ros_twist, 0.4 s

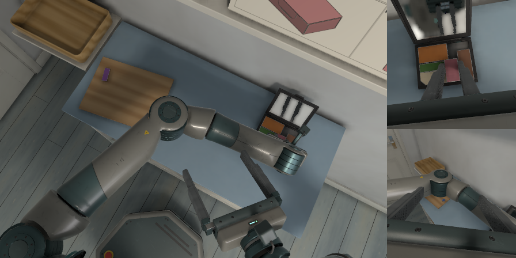R 467 38 411, 39 81 -45, 85 -50 -17, 128. L 743 -68 38, 45 9 -89, 20 -98 0, 31. Base. Camera 368 23 1045, 20 17 -97, 64 -77 0

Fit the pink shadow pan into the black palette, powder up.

right_twist: {linear: {x: 0.000, y: 0.000, z: 0.000}, angular: {x: 0.00, y: 0.00, z: 0.00}}
right_gripper: {position: 0.128}
left_twist: {linear: {x: -0.001, y: -0.003, z: -0.010}, angular: {x: 0.00, y: 0.00, z: 0.00}}
left_gripper: {position: 0.023}
cmd_vel: {linear: {x: 0.000, y: 0.000}, angular: {z: 0.000}}
